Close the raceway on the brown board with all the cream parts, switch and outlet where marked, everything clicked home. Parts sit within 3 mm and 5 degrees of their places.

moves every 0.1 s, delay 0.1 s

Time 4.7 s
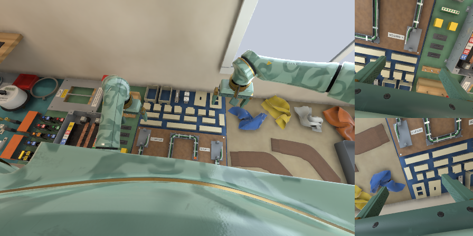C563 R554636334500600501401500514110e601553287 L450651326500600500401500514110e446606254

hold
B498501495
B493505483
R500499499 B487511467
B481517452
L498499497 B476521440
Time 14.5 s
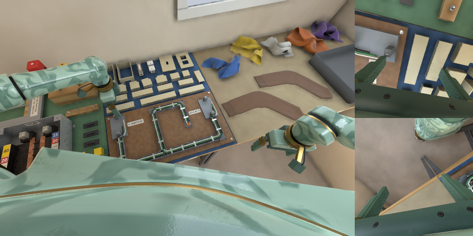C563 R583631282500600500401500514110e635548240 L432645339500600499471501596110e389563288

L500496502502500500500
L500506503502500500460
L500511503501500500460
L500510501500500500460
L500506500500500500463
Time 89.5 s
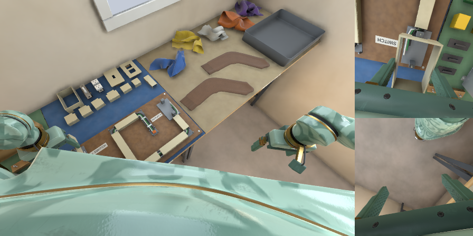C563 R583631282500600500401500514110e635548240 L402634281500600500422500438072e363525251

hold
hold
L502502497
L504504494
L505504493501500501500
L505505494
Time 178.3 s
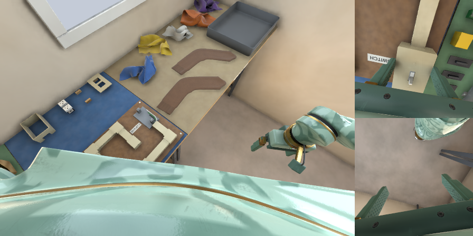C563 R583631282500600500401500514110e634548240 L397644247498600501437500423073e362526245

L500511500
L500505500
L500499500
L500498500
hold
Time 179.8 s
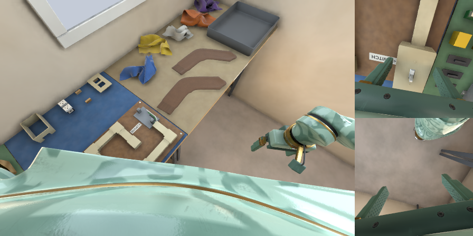C563 R583631282500600500401500514110e635548240 L398641247499600500436500423084e363523244

L472489536
L466494544
L463498548
L463500549e501503513
L464500549e500508511
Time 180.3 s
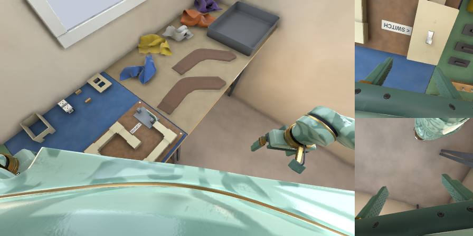C563 R583631282500600500401500514110e635548240 L383637266499600500437500423084e364515246

L464500549e499512509
L463500548e498518507
L464501548e498524508
L464501548e499528511
L465501546
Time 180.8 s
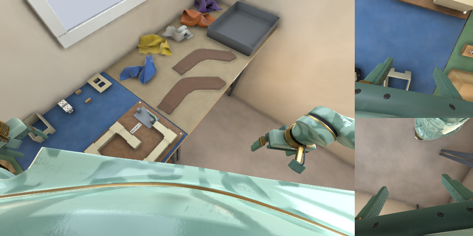C563 R583631282500600500401500514110e635548240 L364637292500600500436500423084e363523250

L468503542500500501500
L473506535
L480509525
L487511516
L493508508
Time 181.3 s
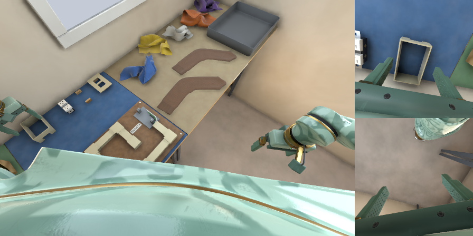C563 R583631282500600500401500514110e635548240 L349640312500600500436500423084e365538258

hold
hold
hold
hold
L501508500
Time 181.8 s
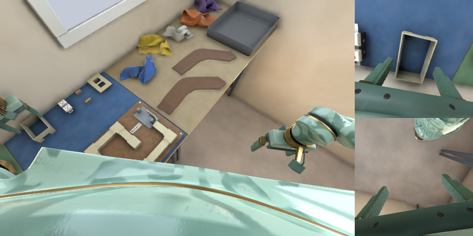C563 R583631282500600500401500514110e635548240 L347642314500600500436500423084e366541261

L501516500
L501518500
L501515500
L501511499
L500506499500500500482
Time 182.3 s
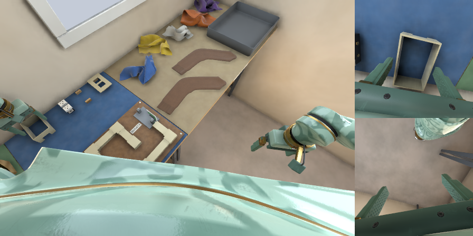C563 R583631282500600500401500514110e635548240 L347648314500600500436500423084e368546262

hold
hold
hold
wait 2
L500495500500500500490
L502490500
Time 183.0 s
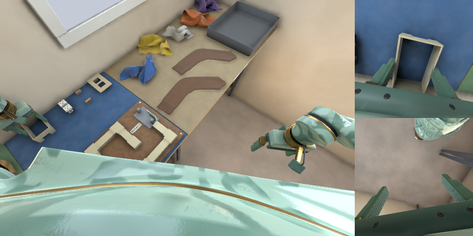C563 R583631282500600500401500514110e635548240 L347650314500600500436500423072e368548263

L514482502
L530477504
L546475506
L557477507
L562482508
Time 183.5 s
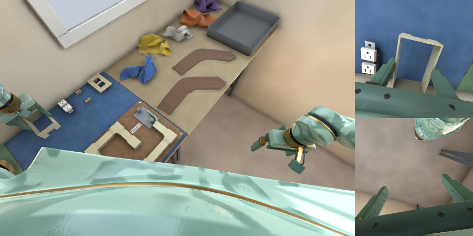C563 R583631282500600500401500514110e635548240 L362640316499600500436500423072e365540260

L564486509
L565491509
L565493509500500499500
L565495508
L565495508
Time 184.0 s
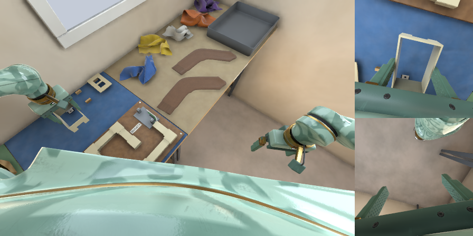C563 R583631282500600500401500514110e635548240 L395634320499600500436500423072e367542263

L565495508
L566495508
L565496508
L565497508
L565499508500499499500
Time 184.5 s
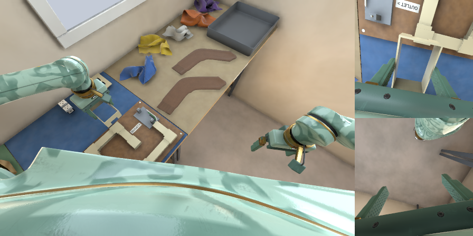C563 R583631282500600500401500514110e635548240 L429631324499600500436500423072e376556276

L564500508
L557501507
L549503506
L536507504
L523510502
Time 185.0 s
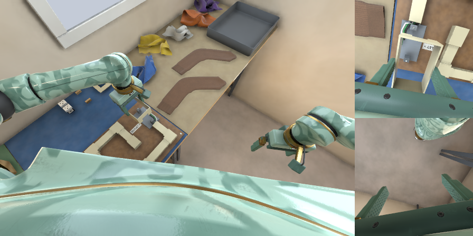C563 R583631282500600500401500514110e635548240 L459632328500600500437500423072e395567292

L511507501
hold
hold
hold
hold
L504504496500501501500
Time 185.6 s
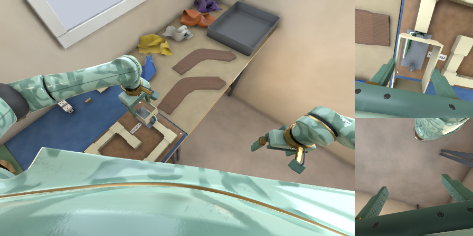C563 R583631282500600500401500514110e635548240 L463635329500600500437500423072e400570294

L507508493500501502500
L506512494
L503514497
L500514499
L500513499501500500500
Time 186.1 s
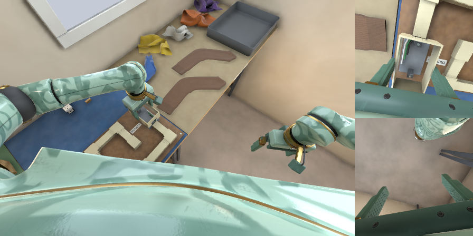C563 R583631282500600500401500514110e635548240 L465640327498600500436499423072e403573294

L500512499
L500511500
L499510500
L500509500
L500509500
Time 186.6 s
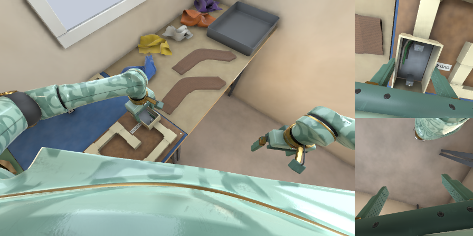C563 R583631282500600500401500514110e635548240 L465646327498600501436499423072e404576292

L500512499
hold
L499511499
L500505499
L500499499
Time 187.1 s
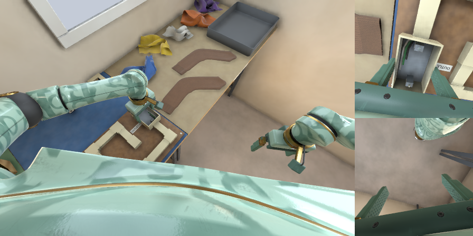C563 R583631283500600500401500514110e635548241 L465647327498600501436500423072e405576293

L500498499
hold
hold
hold
L501498500500500500511
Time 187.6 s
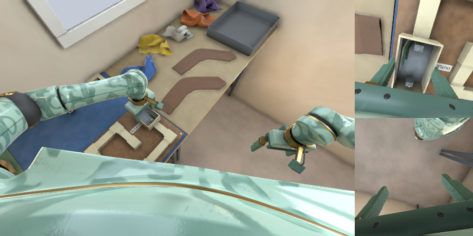C563 R583631282500600500401500514110e635548240 L465646327498600501436500423072e404576292

L501499500
L500499499
L499498499
L499490500
L497482501
